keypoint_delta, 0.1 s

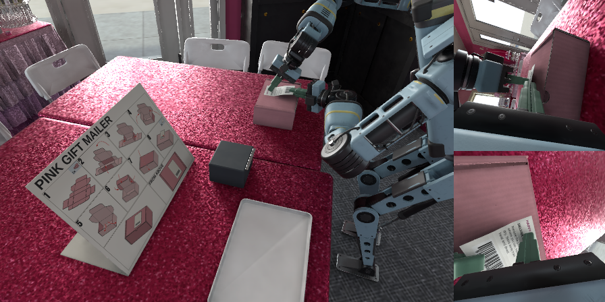R 175 577 1049, -46 88 14, -84 -48 25, 0. L 255 574 1014, -74 15 65, 14 99 -6, 0. Base. Camera 669, 0 66 75, 100 1 0

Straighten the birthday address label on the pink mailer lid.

R500509501504502499496498501 L500500500502510499499490501 B500500500
